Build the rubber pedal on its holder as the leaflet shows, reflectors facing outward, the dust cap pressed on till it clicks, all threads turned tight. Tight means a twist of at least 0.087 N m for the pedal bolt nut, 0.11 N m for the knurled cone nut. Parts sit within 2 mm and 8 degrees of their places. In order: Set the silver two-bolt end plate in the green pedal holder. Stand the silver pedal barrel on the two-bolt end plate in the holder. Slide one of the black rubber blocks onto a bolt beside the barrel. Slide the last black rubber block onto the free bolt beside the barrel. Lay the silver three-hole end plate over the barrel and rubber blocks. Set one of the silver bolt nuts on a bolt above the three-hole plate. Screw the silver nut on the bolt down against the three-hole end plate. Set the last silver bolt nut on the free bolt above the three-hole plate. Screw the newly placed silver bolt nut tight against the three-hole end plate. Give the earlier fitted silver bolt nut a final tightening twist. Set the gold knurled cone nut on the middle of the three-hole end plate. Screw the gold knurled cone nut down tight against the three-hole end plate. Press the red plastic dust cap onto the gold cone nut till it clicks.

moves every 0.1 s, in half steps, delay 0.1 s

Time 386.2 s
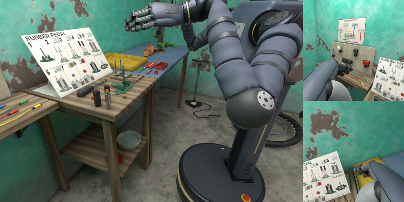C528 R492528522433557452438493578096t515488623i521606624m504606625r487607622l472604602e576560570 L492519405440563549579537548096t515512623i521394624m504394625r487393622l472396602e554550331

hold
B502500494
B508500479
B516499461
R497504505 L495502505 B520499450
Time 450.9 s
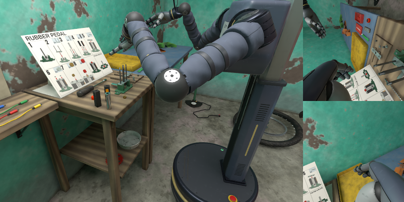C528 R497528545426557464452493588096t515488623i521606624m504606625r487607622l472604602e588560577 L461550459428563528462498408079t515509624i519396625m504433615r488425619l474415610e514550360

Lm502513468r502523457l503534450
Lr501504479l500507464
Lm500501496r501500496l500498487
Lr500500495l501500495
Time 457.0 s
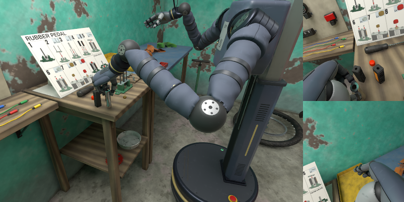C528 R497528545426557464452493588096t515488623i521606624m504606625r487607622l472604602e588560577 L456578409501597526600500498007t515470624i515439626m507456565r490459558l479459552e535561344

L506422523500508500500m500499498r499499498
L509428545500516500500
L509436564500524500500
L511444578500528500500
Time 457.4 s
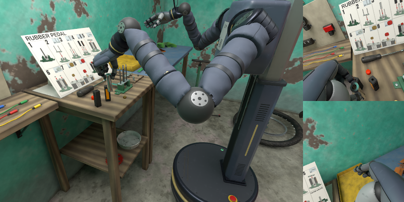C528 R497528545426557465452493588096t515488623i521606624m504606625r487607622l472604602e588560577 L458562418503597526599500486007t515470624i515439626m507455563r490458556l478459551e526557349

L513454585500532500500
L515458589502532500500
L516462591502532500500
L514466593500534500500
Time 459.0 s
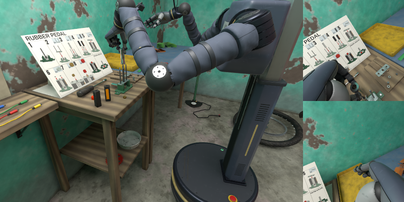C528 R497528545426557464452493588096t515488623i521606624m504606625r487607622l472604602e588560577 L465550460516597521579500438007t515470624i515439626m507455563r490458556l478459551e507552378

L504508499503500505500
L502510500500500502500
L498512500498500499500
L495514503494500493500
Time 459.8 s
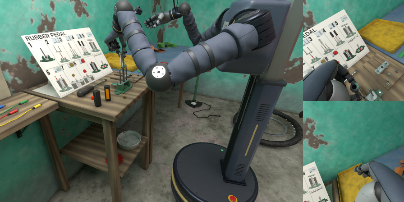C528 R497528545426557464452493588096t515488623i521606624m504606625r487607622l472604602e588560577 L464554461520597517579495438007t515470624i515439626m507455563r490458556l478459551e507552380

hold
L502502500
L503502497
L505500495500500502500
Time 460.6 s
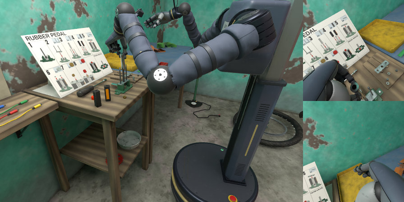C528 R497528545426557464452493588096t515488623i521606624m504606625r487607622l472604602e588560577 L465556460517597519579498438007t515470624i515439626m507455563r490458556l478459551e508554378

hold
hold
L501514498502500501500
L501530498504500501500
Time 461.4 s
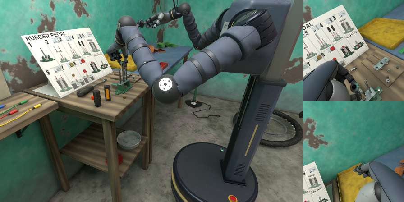C528 R497528545426557464452493588096t515488623i521606624m504606625r487607622l472604602e588560577 L465567459516596522579501438007t515469624i515439626m507455563r490458556l478459551e513560375

L500534500
L500522500
hold
hold
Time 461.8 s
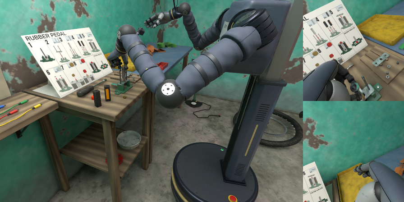C528 R497528545426557464452493588096t515488623i521606624m504606625r487607622l472604602e588560577 L465573460516596522579501438007t515469624i515439626m507455563r490458556l478459551e516564374

hold
Lt500494499i501507498m500500499r500499500
Lt500498499i500502499m500500499
Lt500501500i500499500m500500501r500501500
Lt500502500i500498500m500500501r500501500
Lt500503500i500497500
Lt500504500i499496500
Lt500508500i500490500m500499503r500501504l500501502
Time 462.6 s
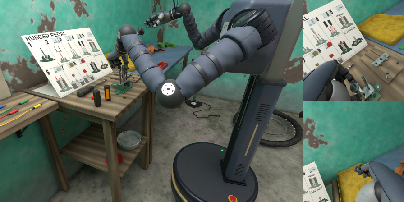C528 R497528545426557464452493588096t515488623i521606624m504606625r487607622l472604602e588560577 L465573459516596522579501438011t515472624i515436626m507455564r490458556l478459551e516564374

Lt500506500m500501507l500502506
Li500495500m499501504r500501507
Lm499501505
L502496500m500500505r500500504l501500502
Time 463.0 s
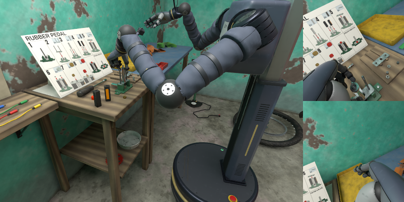C528 R497528545426557464452493588096t515488623i521606624m504606625r487607622l472604602e588560577 L465573459516596522579501438022t515479624i515427626m507456569r490460561l478461556e516564374

L502478500m500500502l501500502
L497458497500496502500m500500502r500500502
L488456474498474500500r500500501
L478466450496452501500
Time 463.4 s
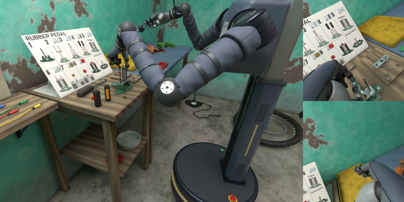C528 R497528545426557464452493588096t515488623i521606624m504606625r487607622l472604602e588560577 L464567459514596523581502441022t515479624i515427626m506456573r490460566l479461559e514561374

L471486433496438501500m500500501
L467502426496430501500
L466512426496428499500
L464516428494428499500
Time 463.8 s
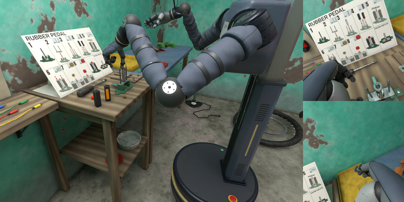C528 R497528545426557464452493588096t515488623i521606624m504606625r487607622l472604602e588560577 L458565446504597524598501480022t515479624i515427626m506457574r490460566l479461559e515561369

L464520427493428498500
L466524426493428498500e499498502
L466528426495426497500e496498509
L464530428495428497500e494502516
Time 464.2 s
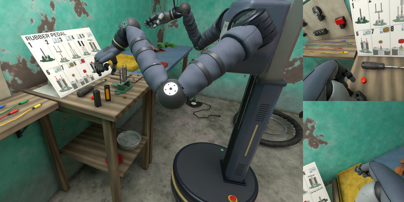C528 R497528545426557464452493588096t515488623i521606624m504606625r487607622l472604602e588560577 L450569429493598520594500534022t515479624i515427626m506457574r490460566l479461559e516561369

L469528442495440497500
L477522456495454497500
L488512476496474499500
hold
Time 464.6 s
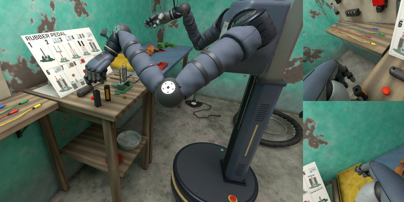C528 R497528545426557464452493588096t515488623i521606624m504606625r487607622l472604602e588560577 L443574416487598513569499572022t515479624i515427626m506457574r490460566l479461559e515561372

L502500500
hold
L500502500500502500500
L501512498500508500500
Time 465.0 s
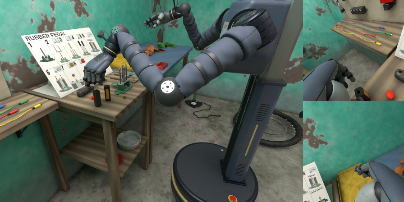C528 R497528545426557464452493588096t515488623i521606624m504606625r487607622l472604602e588560577 L443575415487598511566500575022t515479624i515427626m506457574r490460566l479461559e515562373

L503522497500514500500
L503524497500510500500
L501522498500504500500
L500518500
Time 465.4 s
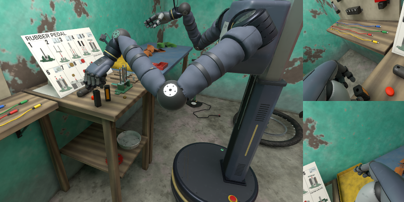C528 R497528545426557464452493588096t515488623i521606624m504606625r487607622l472604602e588560577 L444579414488599512571500570022t515479624i515427626m506457574r490460566l479461559e517563370

L500516500
L500510500
hold
hold
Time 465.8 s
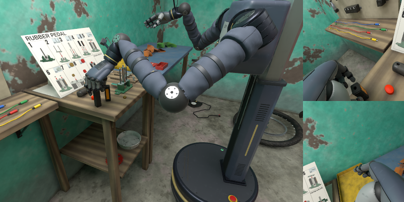C528 R497528545426557464452493588096t515488623i521606624m504606625r487607622l472604602e588560577 L444582414488599512572500570022t515479624i515427626m506457574r490460566l479461559e518565370

Lt500496500i500506499
Lt500495500
Li500506500
Lt500496500i500504500
Lt500496500i500504500
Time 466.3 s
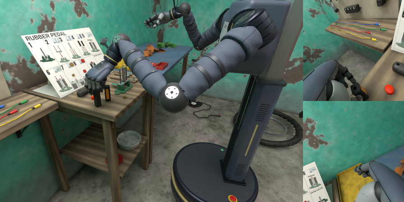C528 R497528545426557464452493588096t515488623i521606624m504606625r487607622l472604602e588560577 L444582414488598512572500570015t515475624i515433625m506457574r490460566l479461559e518565370

Lt500496500i500505500
Lt500496500
Lt500498499i500502499
Lt500494498i501506498m500500498r500500499l500500499
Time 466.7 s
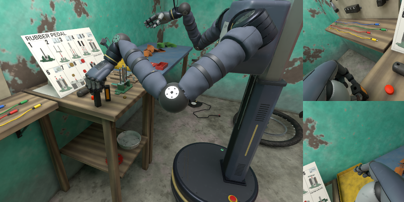C528 R497528545426557464452493588096t515488623i521606624m504606625r487607622l472604602e588560577 L444582414488598512572500570011t515472625i515436626m506457574r490460566l479461559e518565370

Lt501490497i502510497m500500497r500500497l500500497
Lt501489497m500500497l501500497
Li501510497m500500497r500500497
Lm500500497r500500497l501499498
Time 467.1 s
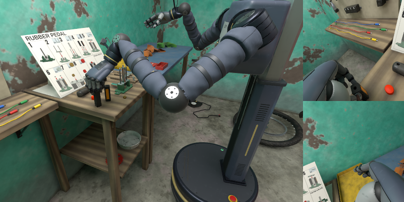C528 R497528545426557464452493588096t515488623i521606624m504606625r487607622l472604602e588560577 L443582414488598512572500570009t515471624i516437625m506456572r490460563l479461557e518565370

Lt501490498i501510497m500500497l500500498
Lm500500497r500500497l500500498
L502496500m500500497l500500498
L502480500m500500497r500499497l500499498
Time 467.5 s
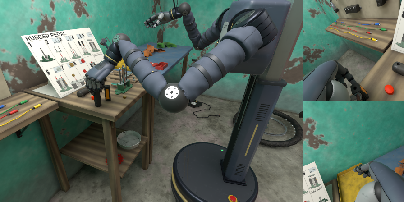C528 R497528545426557464452493588096t515488623i521606624m504606625r487607622l472604602e588560577 L444582414488598512572500570009t515471624i515437625m507456568r490460560l479460554e518565370

L500460500
L500440502m500500497l500499498
L501424504500502500500m500499498r500499499e474464504
L506420515500510500500
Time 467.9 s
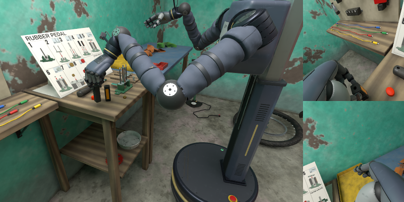C528 R497528545426557464452493588096t515488623i521606624m504606625r487607622l472604602e588560577 L444574414488598512572501570009t515471624i515437625m507456564r490459558l478459552e516562371

L513424530500520500500
L524436550502534500500r499499499l500499500
L531448567500544498500
L535458576500550500500
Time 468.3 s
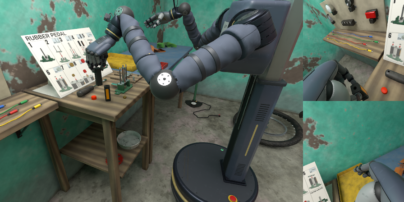C528 R497528545426557464452493588096t515488623i521606624m504606625r487607622l472604602e588560577 L447558421490598514582500558009t515471624i515437625m507455563r490458557l478459551e510555373

L536464582500554500500
L539472583500554500500e487488524
L539476585502554500500e488488526
L539480585502556500500
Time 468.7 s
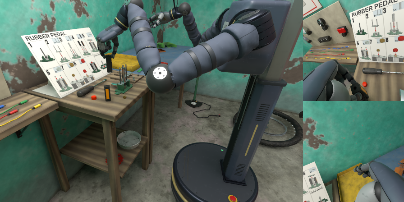C528 R497528545426557464452493588096t515488623i521606624m504606625r487607622l472604602e588560577 L456549441497599517599500516009t515471624i515437625m507455563r490458556l478458551e507551380

L538482588502556500500
L537486586500556500500
L536492580500552500500
L526508555502536500500
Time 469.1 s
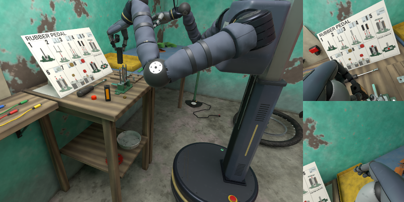C528 R497528545426557464452493588096t515488623i521606624m504606625r487607622l472604602e588560577 L464546458504599516598500478009t515471624i515437625m507455563r490458556l478458551e505550386

L513520530502520500500
L504516509
L502506500
hold
